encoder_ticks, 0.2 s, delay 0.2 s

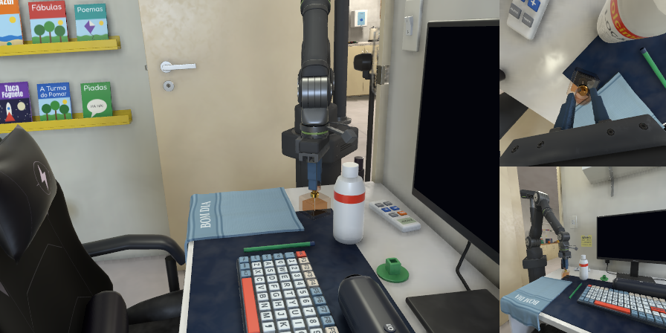R joints -30 36 100 0 43 -75, 431 242 92, 0 0 -100, 97 26 0, 29. Camera 1224 712 464, -71 -62 -33, -64 77 -5
1703,2461,3191,2053,2542,1192,29

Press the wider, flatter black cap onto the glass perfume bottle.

1703,2487,3193,2053,2513,1192,0
